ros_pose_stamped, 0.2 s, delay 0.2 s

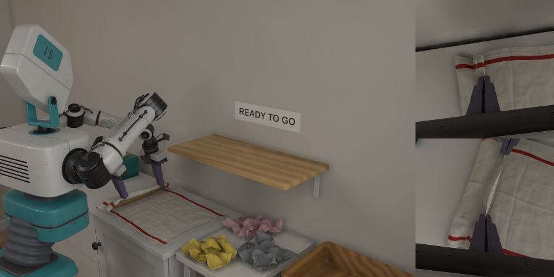R 397 -26 99, 38 -3 -93, -9 -100 0, 2. L 583 -73 98, 24 -5 -97, -23 -97 0, 2. Base. Camera -827 -1206 839, 81 51 -29, 53 -85 -1
right_pose: {position: {x: 0.3966, y: -0.0260, z: 0.0993}, orientation: {x: 0.980, y: -0.044, z: 0.193, w: 0.006}}
right_gripper: {position: 0.0021}
left_pose: {position: {x: 0.5833, y: -0.0728, z: 0.0978}, orientation: {x: 0.986, y: -0.115, z: 0.124, w: 0.012}}
left_gripper: {position: 0.0018}
base: {forward: 0.0000, left: 0.0000, turn_left: 0.000}

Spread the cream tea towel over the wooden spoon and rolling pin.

right_pose: {position: {x: 0.3960, y: -0.0290, z: 0.0983}, orientation: {x: 0.980, y: -0.044, z: 0.193, w: 0.007}}
right_gripper: {position: 0.0050}
left_pose: {position: {x: 0.5829, y: -0.0756, z: 0.0978}, orientation: {x: 0.986, y: -0.115, z: 0.124, w: 0.013}}
left_gripper: {position: 0.0000}
